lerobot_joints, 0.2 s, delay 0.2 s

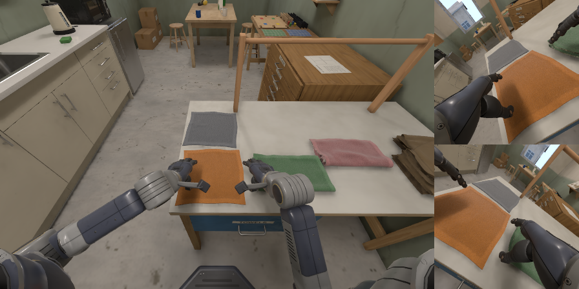R joints -30 0 17 126 -1 -85 10, 410 -115 876, 6 10 -99, 99 8 7, 85, tips 15 33 125, 25 130 110, 4 136 116, -15 131 110, -34 117 93. L joints 57 43 -100 124 13 -82 59, 414 97 875, 6 -11 -99, -100 6 -7, 82, tips 16 -36 124, 24 -130 110, 4 -137 116, -15 -131 110, -34 -117 93. Torso joints 559. Base. Head 0 48. Camera 110 4 1419, 67 0 -74, 0 -100 0
{"right_j1.pos": -30.0, "right_j2.pos": -0.2, "right_j3.pos": 17.2, "right_j4.pos": 126.2, "right_j5.pos": -0.8, "right_j6.pos": -84.7, "right_j7.pos": 9.8, "right_grip.pos": 89, "right_thumb_x.pos": 14.9, "right_thumb_y.pos": 33.2, "right_thumb_z.pos": 125.3, "right_index_x.pos": 24.5, "right_index_y.pos": 130.3, "right_index_z.pos": 110.2, "right_middle_x.pos": 4.0, "right_middle_y.pos": 136.3, "right_middle_z.pos": 115.7, "right_ring_x.pos": -15.1, "right_ring_y.pos": 131.4, "right_ring_z.pos": 109.6, "right_little_x.pos": -34.2, "right_little_y.pos": 116.5, "right_little_z.pos": 93.1, "left_j1.pos": 57.2, "left_j2.pos": 43.2, "left_j3.pos": -99.6, "left_j4.pos": 124.2, "left_j5.pos": 13.0, "left_j6.pos": -82.0, "left_j7.pos": 58.7, "left_grip.pos": 85, "left_thumb_x.pos": 15.7, "left_thumb_y.pos": -36.3, "left_thumb_z.pos": 124.3, "left_index_x.pos": 24.2, "left_index_y.pos": -130.1, "left_index_z.pos": 110.1, "left_middle_x.pos": 3.8, "left_middle_y.pos": -136.6, "left_middle_z.pos": 115.8, "left_ring_x.pos": -15.2, "left_ring_y.pos": -131.1, "left_ring_z.pos": 110.1, "left_little_x.pos": -34.3, "left_little_y.pos": -116.7, "left_little_z.pos": 92.6, "t1.pos": 559.4, "forward.pos": 0.0, "left.pos": 0.0, "turn_left.pos": 0.0, "pan.pos": 0.0, "tilt.pos": 48.0}

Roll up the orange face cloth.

{"right_j1.pos": -29.6, "right_j2.pos": -0.3, "right_j3.pos": 17.6, "right_j4.pos": 126.1, "right_j5.pos": -0.2, "right_j6.pos": -84.6, "right_j7.pos": 9.4, "right_grip.pos": 88, "right_thumb_x.pos": 14.1, "right_thumb_y.pos": 33.5, "right_thumb_z.pos": 125.3, "right_index_x.pos": 24.7, "right_index_y.pos": 130.7, "right_index_z.pos": 110.2, "right_middle_x.pos": 4.1, "right_middle_y.pos": 136.2, "right_middle_z.pos": 116.2, "right_ring_x.pos": -15.1, "right_ring_y.pos": 131.5, "right_ring_z.pos": 109.5, "right_little_x.pos": -34.2, "right_little_y.pos": 116.7, "right_little_z.pos": 93.0, "left_j1.pos": 56.2, "left_j2.pos": 43.1, "left_j3.pos": -99.2, "left_j4.pos": 123.9, "left_j5.pos": 12.8, "left_j6.pos": -82.5, "left_j7.pos": 58.9, "left_grip.pos": 85, "left_thumb_x.pos": 15.5, "left_thumb_y.pos": -36.9, "left_thumb_z.pos": 124.3, "left_index_x.pos": 24.7, "left_index_y.pos": -130.0, "left_index_z.pos": 110.6, "left_middle_x.pos": 3.9, "left_middle_y.pos": -136.8, "left_middle_z.pos": 115.7, "left_ring_x.pos": -15.0, "left_ring_y.pos": -131.7, "left_ring_z.pos": 109.8, "left_little_x.pos": -34.4, "left_little_y.pos": -116.8, "left_little_z.pos": 92.5, "t1.pos": 559.4, "forward.pos": -7.2, "left.pos": 34.3, "turn_left.pos": 0.1, "pan.pos": 0.1, "tilt.pos": 48.0}
